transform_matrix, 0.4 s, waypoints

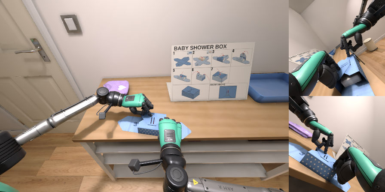R 447 32 56, 64 10 -76, 75 12 65, 0, tips 21 44 80, 17 47 124, 6 43 74, -10 40 66, -22 39 60. L 498 99 55, 9 -59 -80, -12 79 -60, 0, tips 21 -44 81, 17 -50 125, 6 -44 75, -10 -40 66, -23 -39 60. Base. Camera 167 22 471, 72 21 -66, 24 -97 -4
right matrix: -0.157 0.753 0.639 0.447 0.988 0.117 0.105 0.032 0.004 0.648 -0.762 0.056; gripper: 0.000; thumb: 0.021 0.044 0.080; index: 0.017 0.047 0.124; middle: 0.006 0.043 0.074; ring: -0.010 0.040 0.066; little: -0.022 0.039 0.060
left matrix: -0.989 -0.118 0.086 0.498 -0.145 0.791 -0.594 0.099 0.002 -0.600 -0.800 0.055; gripper: 0.000; thumb: 0.021 -0.044 0.081; index: 0.017 -0.050 0.125; middle: 0.006 -0.044 0.075; ring: -0.010 -0.040 0.066; little: -0.023 -0.039 0.060
base: 0.000 0.000 0.000

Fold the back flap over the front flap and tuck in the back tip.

right matrix: -0.157 0.753 0.639 0.419 0.988 0.117 0.105 0.040 0.005 0.647 -0.762 0.052; index: 0.017 0.048 0.125; ring: -0.010 0.040 0.067
left matrix: -0.986 -0.146 0.087 0.499 -0.170 0.831 -0.530 0.119 0.005 -0.537 -0.843 0.074; little: -0.023 -0.039 0.061
